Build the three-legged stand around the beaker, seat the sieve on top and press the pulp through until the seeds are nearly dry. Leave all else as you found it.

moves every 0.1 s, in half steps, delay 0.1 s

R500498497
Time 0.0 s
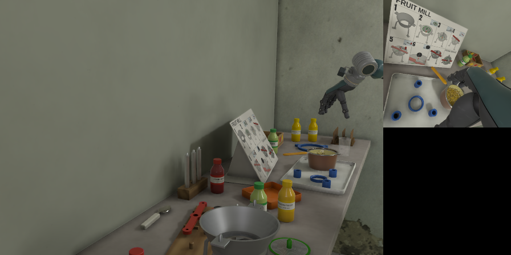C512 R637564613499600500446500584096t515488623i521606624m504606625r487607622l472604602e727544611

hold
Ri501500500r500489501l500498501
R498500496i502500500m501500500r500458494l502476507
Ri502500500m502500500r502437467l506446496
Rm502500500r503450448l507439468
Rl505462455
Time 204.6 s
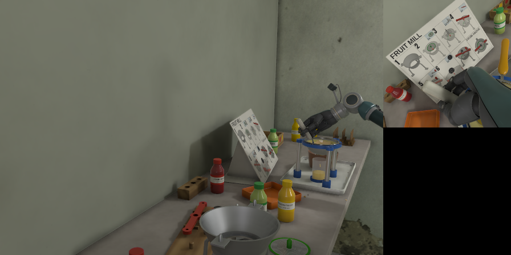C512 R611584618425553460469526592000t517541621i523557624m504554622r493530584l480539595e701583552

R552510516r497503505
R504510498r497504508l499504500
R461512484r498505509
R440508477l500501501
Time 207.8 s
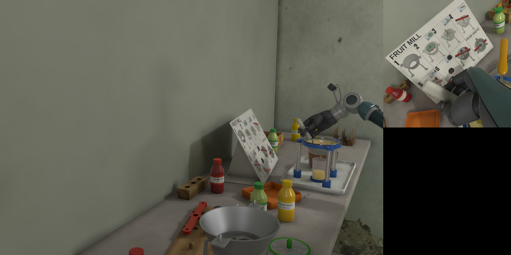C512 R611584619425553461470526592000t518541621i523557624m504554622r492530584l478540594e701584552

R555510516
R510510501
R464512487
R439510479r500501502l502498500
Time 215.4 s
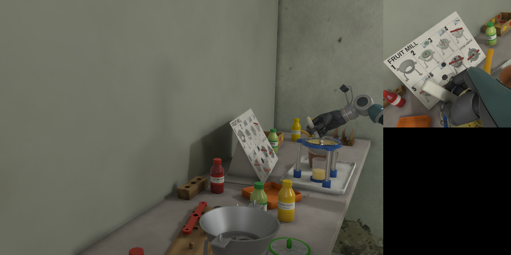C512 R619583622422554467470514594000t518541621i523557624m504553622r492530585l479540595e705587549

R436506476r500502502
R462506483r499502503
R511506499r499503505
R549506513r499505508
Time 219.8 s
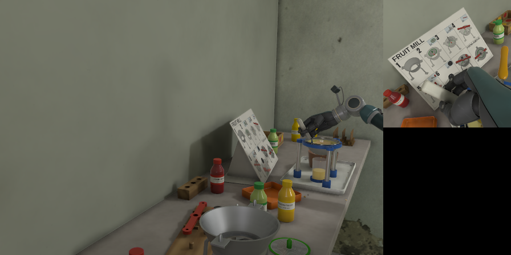C512 R610584619423555467470514594000t517541621i523557624m504554623r492529584l479539594e700587549

Rr498505509l499503504
hold
R497508497r498501502l501499500
Rr498502502
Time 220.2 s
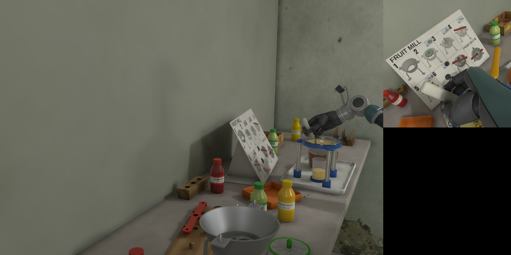C512 R615584620423555467470514594000t517541621i524557624m504555623r492529586l478541596e702587549

Rr498504503l503498499
Rr498505506l502499500
Rr499505507l502500501
R500506497r500505509l501502501
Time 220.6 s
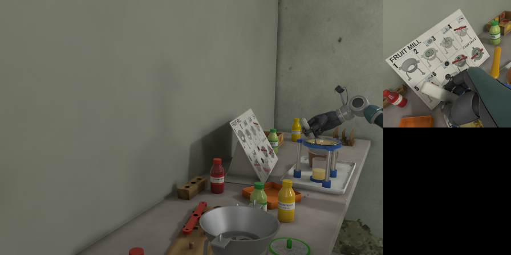C512 R614584620423554467470514594000t517541621i524557624m504555623r490530584l479538595e702587549

R514506502
R536508510
R524510505r501502502
R484510491497500503500r501503504
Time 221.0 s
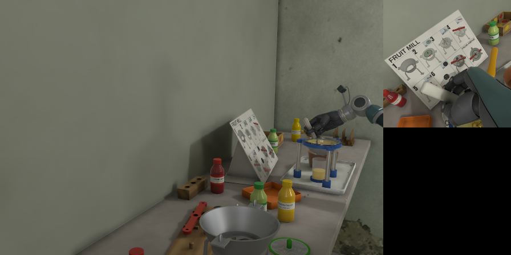C512 R618584621423554467470514594000t517541621i524557624m504555623r490529585l478539596e704587549

R452510482r501504505
R437506478r501506508l502502500
R465506486496498505500r500506509
R514506502l502504501
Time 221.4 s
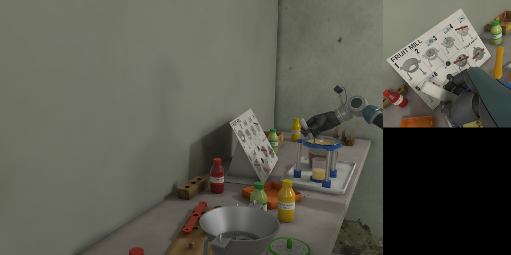C512 R611584619423555467470514594000t517541621i523557624m504554623r492529584l478538595e700588549

R551506512496500505500
R562508517r498502503l502501501
R529510506r497503504
R480510493r497504506
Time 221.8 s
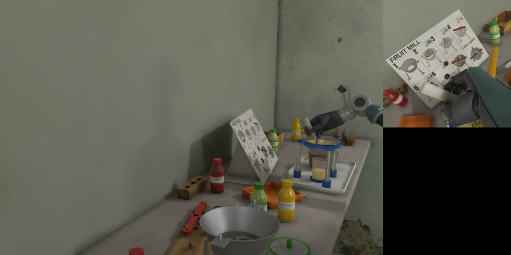C512 R618584621423554466469514594000t517541621i524557624m504555623r493530585l478540595e704587549

R449510482r498505507
R436506476r499505508
R466506484r500506509l500502502
R516506500
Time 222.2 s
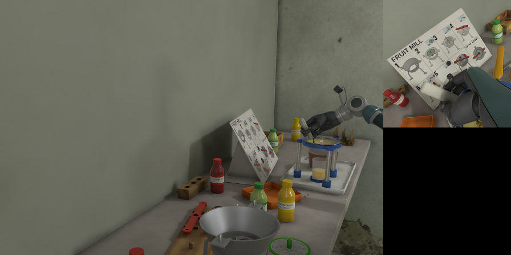C512 R611584619423554466469515594000t517541621i524557624m504555623r490529585l479539595e700587549

R551508515
R561510518r501502502l501500499
R529510506r501503503l501500498
R481510491r500504504l501500498
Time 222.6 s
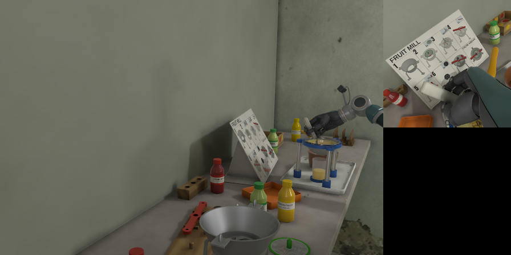C512 R618584621423554466469514594000t517541621i524557624m504555623r491529586l479540596e704587549

R449510482r499505507
R436506476r498505508l501501501
R466506484r498505509l501502503
R516506500
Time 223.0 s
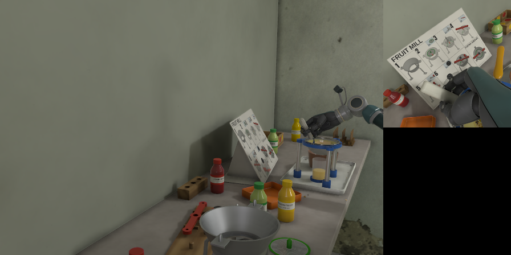C512 R611584619423554466469515594000t517541621i523557624m504554623r491530585l479539594e700587549

R551506515r500502503l501501501
R561510518r501503504
R529510506r501504505
R479510490r500505507l501501500
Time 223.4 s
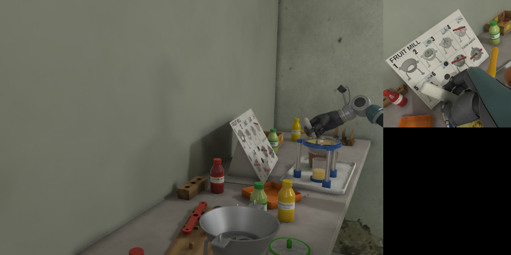C512 R619584621423553466469514594000t517541621i524557624m504554623r492529585l479539595e704587549

R449510482r499505508
R437506478r498505509
R468506485
R516506500r499502503
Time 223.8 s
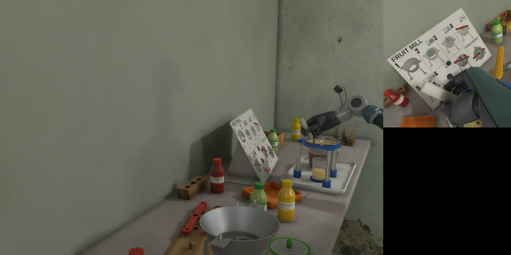C512 R610584619423554466469515594000t517541621i524557624m504555623r491529586l479540595e699588549

R549508513r499503503l501501501
R561510518r499505504
R529508506r499505506
R479508490r499505507
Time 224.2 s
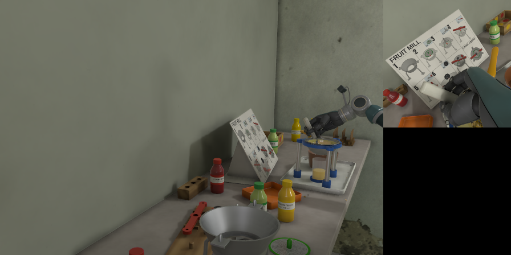C512 R618584621423554466469514594000t517541621i524557624m504555623r491530585l478539595e704587549

R449510482r499505509
R437506478
R466506484
R514506502
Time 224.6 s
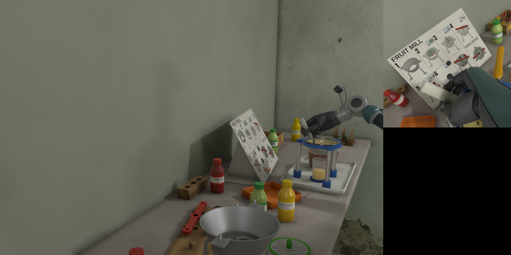C512 R611584619423554466469515594000t517541621i524557624m504555623r490529586l478540596e700588549

R549506513
R561510518r501502502l502500499
R529510506r501503503
R481508491r501504504l502500499
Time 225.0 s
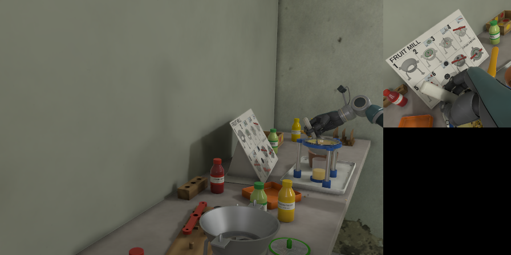C512 R619584621423553466469514594000t518541621i524557624m504554623r491529585l478540595e704587549

R448510481r500506507
R436506476l502501501
R468506485r499505509l502502503
R517506502
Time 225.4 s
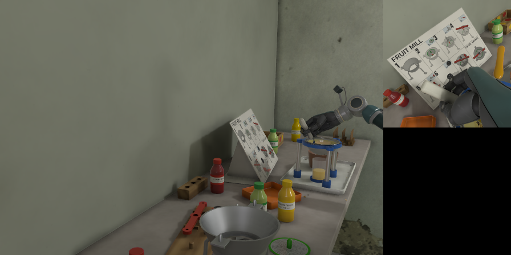C512 R610584618423554466469515594000t517541621i523557624m504554623r492530584l479539595e699588549

R549508513
R559510517r498502502l501501499
R529510506r498503503
R481508491r498504505l500502499
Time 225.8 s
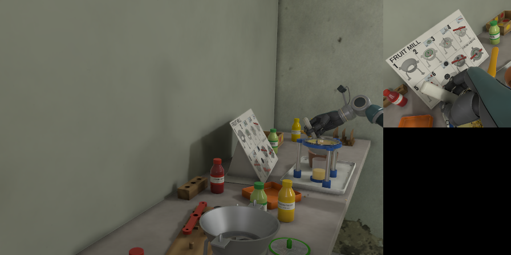C512 R619584621423554466469514594000t517541621i524557624m504554623r491529585l479540596e704587549

R449508482r498505507l502501499
R436506476r499505508l501501501
R466504484r500506509l500501503
R516506500
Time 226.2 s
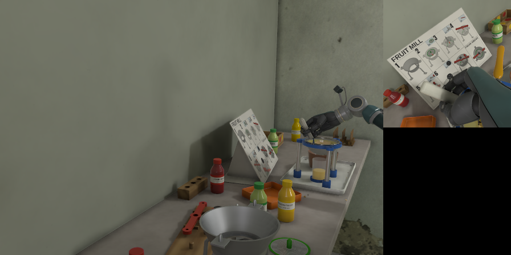C512 R610584618423554466469515594000t517541621i524557624m504555623r490530585l479540595e699588549

R535506509r501502502l501500500
R522508505r501502503
Rr501503505
Rr501505508
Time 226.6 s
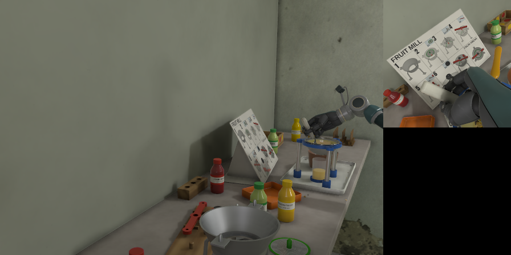C512 R615584620423554466469514594000t517541621i523557624m504555623r491529584l479540596e702588549

Rr500506509
hold
hold
hold
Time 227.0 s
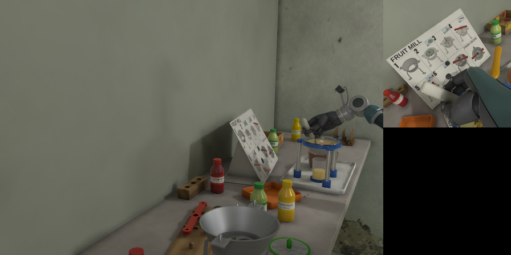C512 R615584620423554466469515594000t516541621i523557624m504555623r493529585l479540596e702587549

hold
hold
hold
R498498496
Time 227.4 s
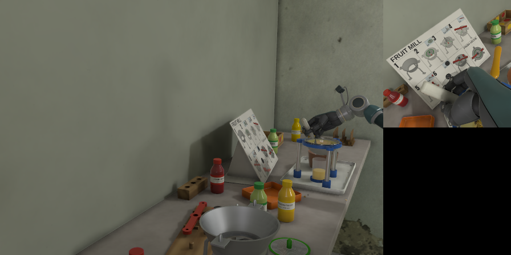C512 R615584620423554466469515594000t516541621i523557624m504555623r493529585l479540596e702587549

R498490496
R497490497
Rr498501501
hold
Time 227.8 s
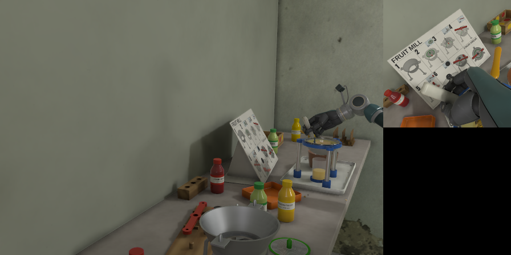C512 R615583620423553466469515594000t516541621i523556624m504555623r493531587l479540596e702587549

Rr498501501
Rr498501503
Rr498502504
Rr498503505
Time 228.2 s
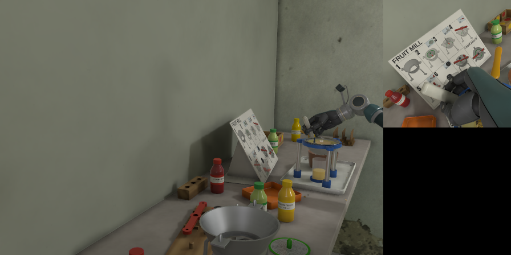C512 R614583620422553465469515594000t516541621i523556624m504555623r490530586l479540596e702587549

hold
hold
hold
hold
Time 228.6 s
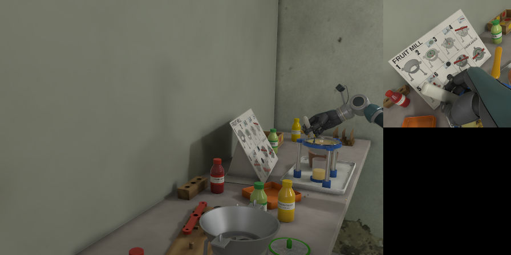C512 R614583620422553466469515594000t516541621i523556624m504555623r489530587l479540596e702587549

hold
hold
R500496497
R500490497
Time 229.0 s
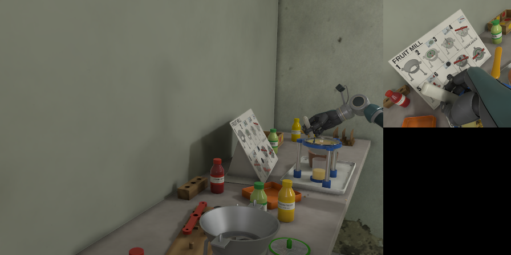C512 R614583620422553465469515594000t516541621i523556624m504555623r489530587l479540596e702587549

R500486497
R497484497
R498476496
R498468496
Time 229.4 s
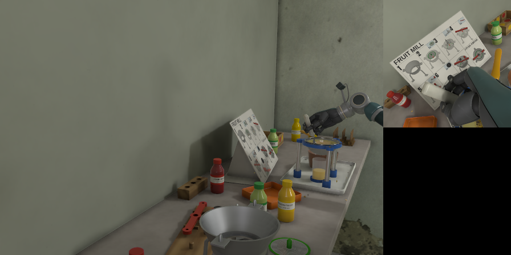C512 R614580620422552465469515594000t515541621i523555624m504555623r489531587l479540596e702586550

R500464497
R498462499
R500454497
R500442497
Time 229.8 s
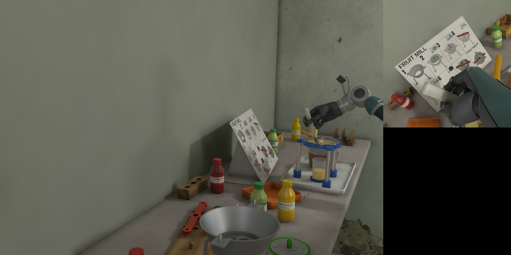C512 R615573620422552465469515594000t515541621i523555624m504555623r489531587l479540596e701584552

R500432497
R498430499
R498438496
R498452496
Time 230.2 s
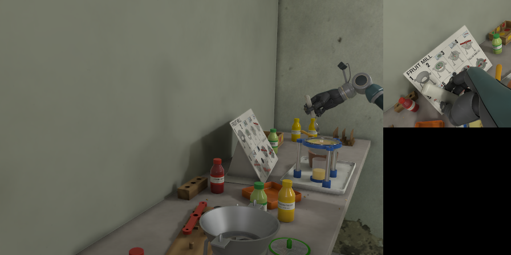C512 R615560620422552465469515594000t515541621i523555624m504555623r489531587l479540596e700578557

R498474496
hold
hold
hold
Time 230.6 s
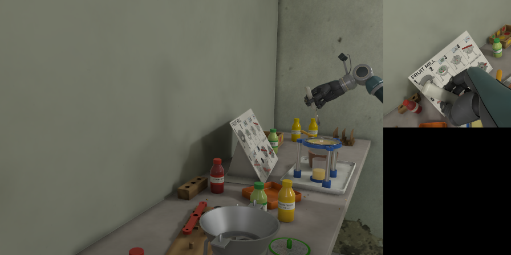C512 R615553620422552465469515594000t515541621i523555624m504555623r489531587l479540596e700574559

hold
hold
hold
hold
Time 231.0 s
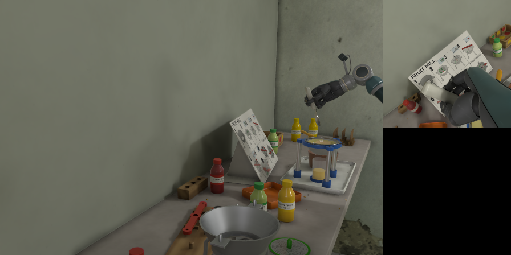C512 R615553620422552465469515594000t515541621i523555624m504555623r489531587l479540596e700574559

hold
R498500499
hold
R498500496
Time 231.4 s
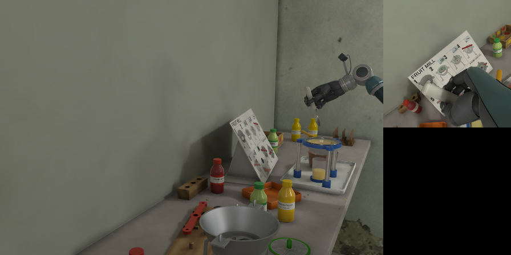C512 R615554620422552465469515594000t515541621i523555624m504555623r489531587l479540596e699574559

hold
hold
hold
hold
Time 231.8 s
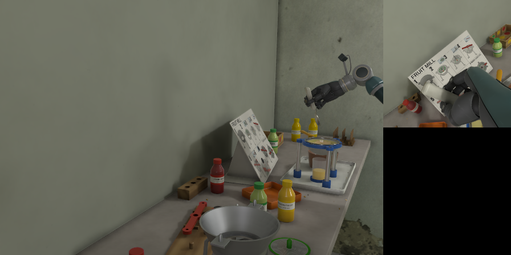C512 R615554620422552465469515594000t515541621i523555624m504555623r489531587l479540596e700575559

hold
B501501505
B504503516
B507505528
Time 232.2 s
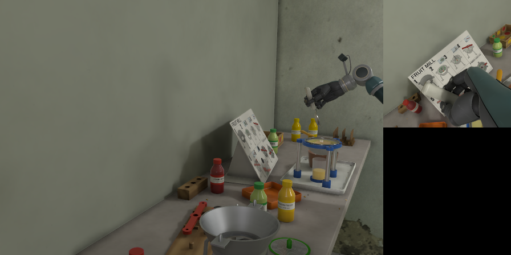C512 R614554620422552465468515594000t515541621i523555624m504555623r489531587l479540596e699575559

B509508539
B511510549
B514512558
B515513565
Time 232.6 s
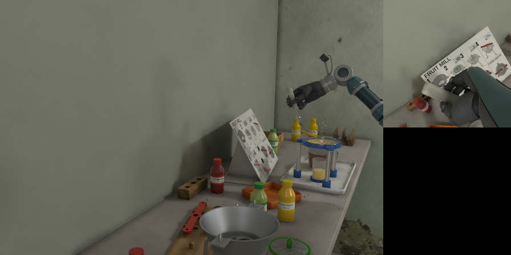C512 R588554616427552455456515589000t515541621i523555624m504555623r489531587l479540596e677574568

B516514570
B517515574
B518515577
B518516578
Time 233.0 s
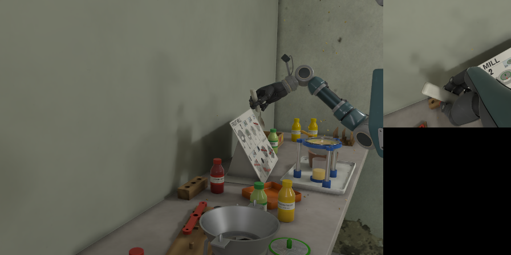C512 R553554605437552442440515579000t515541621i523555624m504555623r489531587l479540596e653575574

B517516578
B517515575
B516514571
B515513564
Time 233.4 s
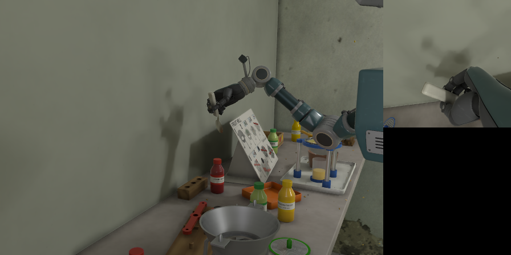C512 R513554582453552429424515563000t515541621i523555624m504555623r489531587l479540596e618575575

B513511557
B511509549
B509508539
B507506528
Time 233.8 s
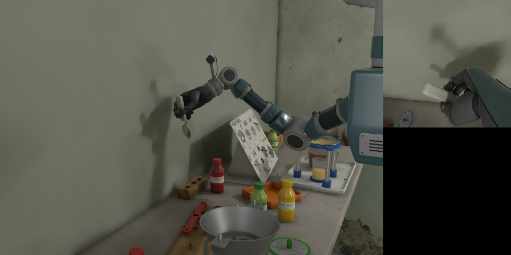C512 R485554556467552421413515547000t515541621i523555624m504555623r489531587l479540596e587575570

B504503517
hold
hold
hold
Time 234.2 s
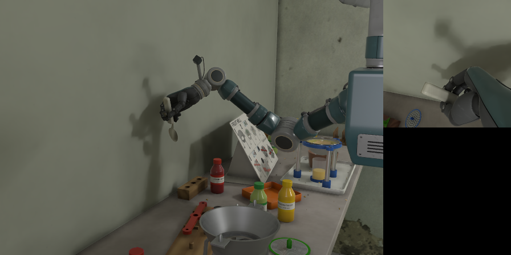C512 R479554550470552420411515543000t515541621i523555624m504555623r489531587l479540596e583575568

hold
hold
hold
hold
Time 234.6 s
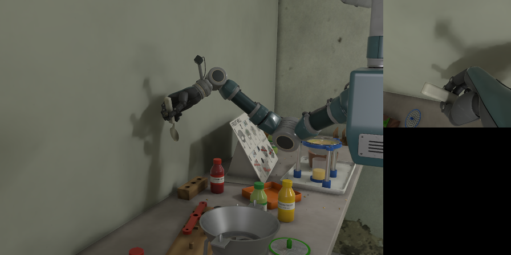C512 R480554550470552420411515543000t515541621i523555624m504555623r489531587l479540596e583575568

R499514489508500497500
R496532478519500493500
R489552464532500488500
R485568453538500483500
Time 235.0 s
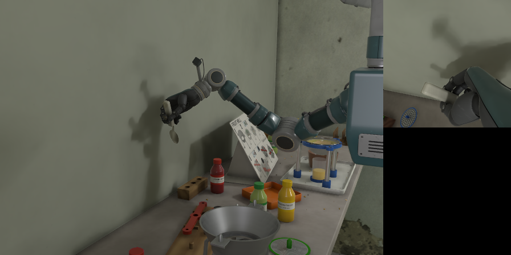C512 R479559548472561425412515544000t515541621i523555624m504555623r489531587l479540596e582574568

R483576449544500480500
R482578447545500478500
R482580447545502478500
R482584447544502480500
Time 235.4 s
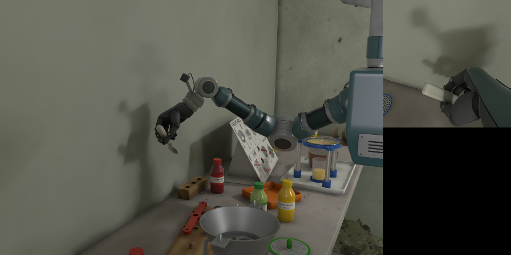C512 R476574539482582446413513548000t515541621i523555624m504555623r489531587l479540596e578573565

R479588450544500480500
R480596456542500478500
R478602468534502482500
R477606480526502485500
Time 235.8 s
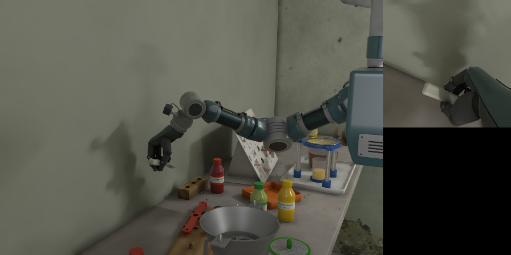C512 R471598529499598478416511553000t515541621i523555624m504555623r489531587l479540596e567573553

R478604495516500490500e483508462
R482594503510498495500e488508471
R486572507506500500500
R492550503503500500500
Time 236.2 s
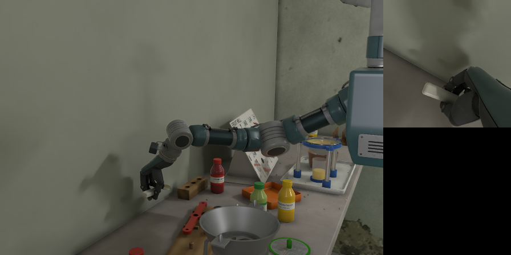C512 R466619529506599489417511554000t515541621i523555624m504555623r489531587l479540596e565575546

R496524502
R498506499
hold
hold
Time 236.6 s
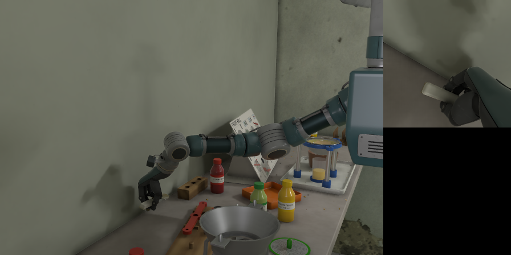C512 R465624530506599490417511554000t515541621i523555624m504555623r489531587l479540596e564575544

hold
hold
R501498498
R503498500
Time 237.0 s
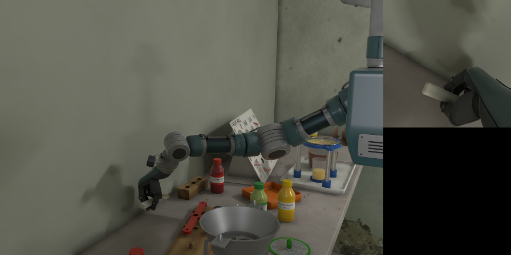C512 R465624530506599490417511554000t515541621i523555624m504555623r489531587l479540596e564575545

hold
R501498498
hold
hold
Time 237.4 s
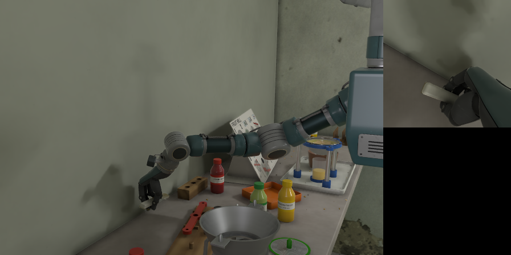C512 R465624530506599490417511554000t515541621i523555624m504555623r489531587l479540596e564575545

hold
hold
R501516498
R501534498
